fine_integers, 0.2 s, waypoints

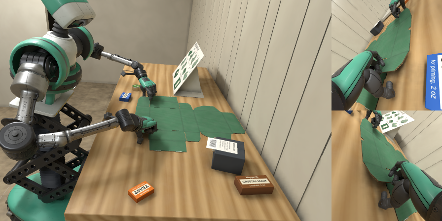R 478 -190 8, 23 24 -95, 44 84 31, 29, tips 16 17 107, 16 78 108, 6 43 74, -10 40 66, -22 39 60. L 471 191 8, 23 -22 -95, -45 84 -31, 30, tips 16 -16 107, 16 -78 108, 6 -44 74, -10 -40 66, -21 -39 60. Base. Camera 489 -1100 589, 6 90 -44, 100 -2 9
47783,-18958,819,7271,28564,4300,2889,1635,1654,10671,1601,7754,10768,597,4332,7430,-994,4037,6606,-2159,3924,5961,47132,19121,778,-7332,28531,-4134,2960,1636,-1623,10710,1583,-7798,10785,609,-4369,7422,-965,-4012,6636,-2124,-3909,5985,0,0,0

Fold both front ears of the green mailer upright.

47869,-18689,671,7559,28530,3825,2897,1639,1631,10684,1554,7758,10777,598,4365,7392,-998,4037,6609,-2136,3927,5971,47102,18739,683,-7340,28605,-3870,2946,1656,-1635,10709,1551,-7804,10785,610,-4376,7422,-967,-4012,6642,-2047,-3908,5972,-7,-12,-2
